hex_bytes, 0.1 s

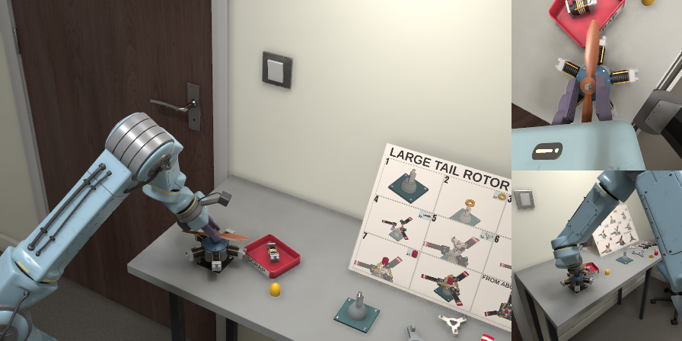R -75 999 1259, 58 81 6, 10 1 -99, 26. Camera 1092, 1 54 84, 100 -2 0

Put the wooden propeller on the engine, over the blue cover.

800800800800800800793
